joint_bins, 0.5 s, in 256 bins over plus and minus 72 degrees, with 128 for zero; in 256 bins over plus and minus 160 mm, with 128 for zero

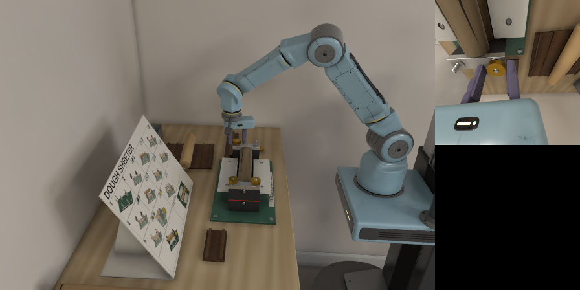R joints -11 34 -23 97 -1 61 46, 580 -43 125, -1 0 -100, 99 16 -1, 38. Torso joints 518. Base. Camera 521 1126 783, 8 -86 -50, -100 -9 -1

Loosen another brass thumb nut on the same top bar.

110 134 96 131 150 135 217 134 128 128 128 128
